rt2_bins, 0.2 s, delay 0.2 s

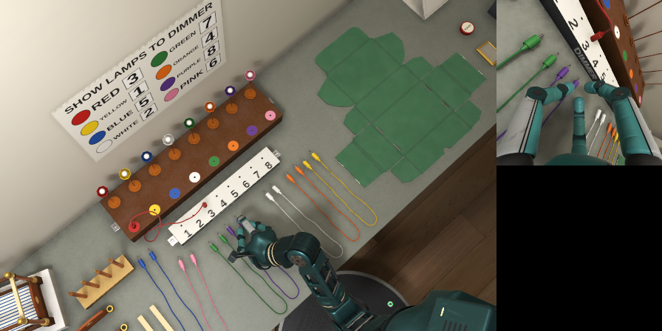R 473 -141 821, 66 -38 -65, -15 -91 38, 20, tips 0 -18 153, 16 9 152, -16 9 152. Base. Camera 352 89 2211, 13 -27 -96, -91 -41 0

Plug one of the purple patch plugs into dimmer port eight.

0 129 127 122 128 128 128 220 128 128 128 128 128 128 128 128 128 128 128 128
